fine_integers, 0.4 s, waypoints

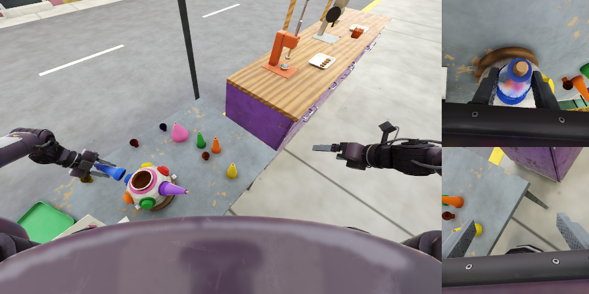R 398 -399 1089, 54 26 -80, -10 -92 -37, 110. L 399 515 926, 3 -55 -84, 87 -40 29, 44. Base. Head 0 57. Camera 124 1 1560, 54 0 -84, 0 -100 0
39828,-39949,108931,-26838,2899,-7641,11000,39935,51503,92624,22422,13268,-3541,4357,0,0,0,-16,10015

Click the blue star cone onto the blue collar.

39785,-39942,108965,-26832,2900,-7646,11000,39317,50719,92565,21886,14024,-4385,4023,-1,-6,-1,-14,10015
